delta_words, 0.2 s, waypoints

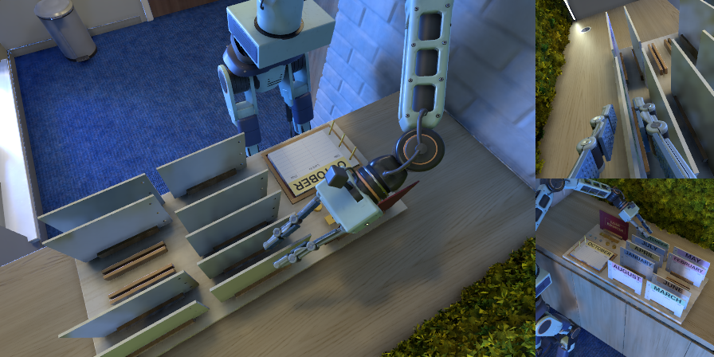R 37 508 136, -73 55 -41, -48 1 88, 26. Base. Camera 687, 2 87 49, 100 -3 0

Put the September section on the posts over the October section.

R left 12 down 18 near 6 tipaway 0 B500500500
